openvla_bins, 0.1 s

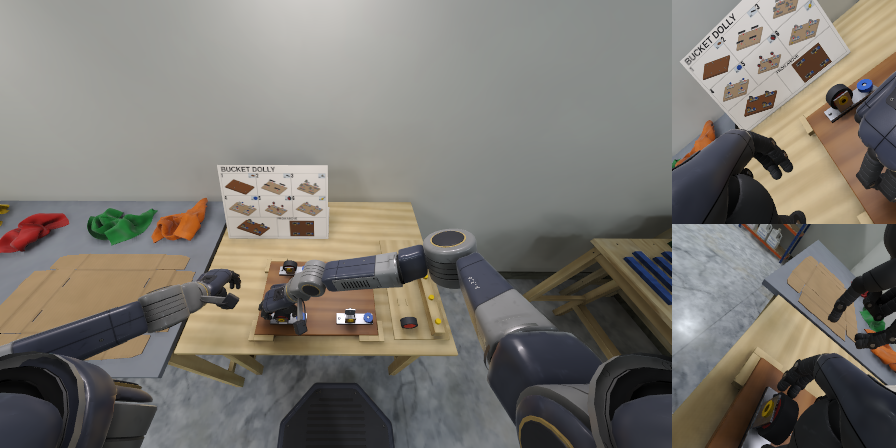R -166 276 684, 0 65 76, -100 0 0, 58, tips 15 10 124, 24 83 125, 6 83 125, -10 42 57, -22 41 52. L -300 204 644, 0 66 75, 0 75 -66, 42, tips 15 -18 124, 24 -75 125, 6 -76 125, -10 -40 66, -21 -40 59. Base. Head 0 49. Camera 757, 0 -66 -75

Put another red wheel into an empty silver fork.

128 128 128 128 128 128 164 128 128 128 128 128 128 128 128 128 128 128 129 128 127 130 128 128 128 128 128 128 112 128 128 128 128 128 128 128 128 128 128 128 128 128 128 128 128 128 128 128 128
